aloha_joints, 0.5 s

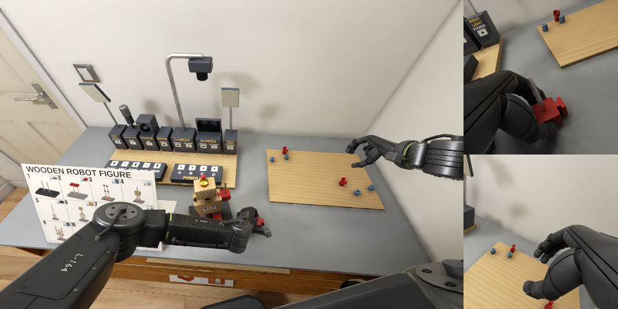R joints 30 118 -61 126 32 -9 96, 401 -441 1133, 26 28 -93, 93 -31 17, 35, tips 13 15 104, 20 63 105, 5 63 105, -8 34 55, -18 33 50. L joints 56 0 -116 83 6 -53 124, 382 -168 850, -7 -39 -92, -99 17 0, 25, tips 13 -21 104, 20 -58 105, 5 -58 105, -8 -34 53, -17 -33 48. Torso joints 873. Base. Head -12 48. Camera 130 -20 1541, 65 -14 -74, -21 -98 0
[0.974, 0.005, -2.031, 1.452, 0.107, -0.922, 2.169, 0.31, 0.013, -0.021, 0.104, 0.020, -0.058, 0.105, 0.005, -0.058, 0.105, -0.008, -0.034, 0.053, -0.017, -0.033, 0.048, 0.524, 2.059, -1.068, 2.195, 0.555, -0.160, 1.680, 0.44, 0.013, 0.015, 0.104, 0.020, 0.063, 0.105, 0.005, 0.063, 0.105, -0.008, 0.034, 0.055, -0.018, 0.033, 0.050, 0.873, 0.000, 0.000, 0.000, -0.217, 0.837]

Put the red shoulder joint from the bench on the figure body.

[1.044, 0.211, -2.027, 1.882, 0.078, -1.168, 2.207, 0.12, 0.015, -0.044, 0.097, 0.019, -0.047, 0.102, 0.005, -0.046, 0.101, -0.008, -0.034, 0.049, -0.017, -0.034, 0.044, 0.524, 2.060, -1.068, 2.197, 0.555, -0.161, 1.680, 0.43, 0.013, 0.014, 0.104, 0.020, 0.063, 0.105, 0.005, 0.063, 0.105, -0.008, 0.034, 0.056, -0.018, 0.033, 0.049, 0.873, 0.000, 0.000, 0.000, -0.217, 0.837]
